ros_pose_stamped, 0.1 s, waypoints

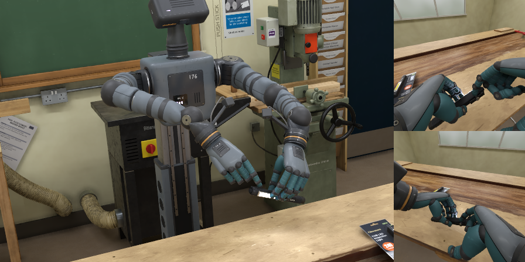R 614 -10 129, -3 54 -84, 100 0 -4, 42, tips 15 8 124, 16 87 125, 6 44 74, -10 40 66, -22 39 60. L 663 29 97, -9 -52 -85, -99 14 2, 14, tips 15 -28 124, 20 -58 125, 4 -57 125, -13 -55 122, -27 -54 109. Camera 1873 -595 710, -90 32 -30, 35 93 -7
right_pose: {position: {x: 0.6137, y: -0.0096, z: 0.1292}, orientation: {x: -0.683, y: -0.673, z: -0.188, w: 0.213}}
right_gripper: {position: 0.0421}
right_thumb: {thumb_x: 0.0153, thumb_y: 0.0082, thumb_z: 0.1244}
right_index: {index_x: 0.0158, index_y: 0.0870, index_z: 0.1253}
right_middle: {middle_x: 0.0060, middle_y: 0.0438, middle_z: 0.0742}
right_ring: {ring_x: -0.0097, ring_y: 0.0402, ring_z: 0.0662}
right_little: {little_x: -0.0216, little_y: 0.0390, little_z: 0.0596}
left_pose: {position: {x: 0.6627, y: 0.0292, z: 0.0971}, orientation: {x: 0.632, y: -0.724, z: 0.173, w: 0.215}}
left_gripper: {position: 0.0143}
left_thumb: {thumb_x: 0.0146, thumb_y: -0.0281, thumb_z: 0.1245}
left_index: {index_x: 0.0203, index_y: -0.0582, index_z: 0.1251}
left_middle: {middle_x: 0.0037, middle_y: -0.0567, middle_z: 0.1249}
left_ring: {ring_x: -0.0127, ring_y: -0.0549, ring_z: 0.1216}
left_little: {little_x: -0.0268, little_y: -0.0537, little_z: 0.1091}

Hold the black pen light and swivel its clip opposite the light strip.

right_pose: {position: {x: 0.6110, y: -0.0118, z: 0.1248}, orientation: {x: -0.685, y: -0.670, z: -0.188, w: 0.215}}
right_thumb: {thumb_x: 0.0153, thumb_y: 0.0089, thumb_z: 0.1244}
right_index: {index_x: 0.0152, index_y: 0.0856, index_z: 0.1253}
right_middle: {middle_x: 0.0060, middle_y: 0.0439, middle_z: 0.0742}
right_ring: {ring_x: -0.0091, ring_y: 0.0402, ring_z: 0.0661}
right_little: {little_x: -0.0205, little_y: 0.0390, little_z: 0.0597}
left_pose: {position: {x: 0.6632, y: 0.0298, z: 0.0986}, orientation: {x: 0.633, y: -0.724, z: 0.175, w: 0.210}}
left_gripper: {position: 0.0000}
left_thumb: {thumb_x: 0.0138, thumb_y: -0.0487, thumb_z: 0.1183}
left_index: {index_x: 0.0202, index_y: -0.0466, index_z: 0.1215}
left_middle: {middle_x: 0.0045, middle_y: -0.0507, middle_z: 0.1221}
left_ring: {ring_x: -0.0123, ring_y: -0.0522, ring_z: 0.1206}
left_little: {little_x: -0.0269, little_y: -0.0535, little_z: 0.1091}
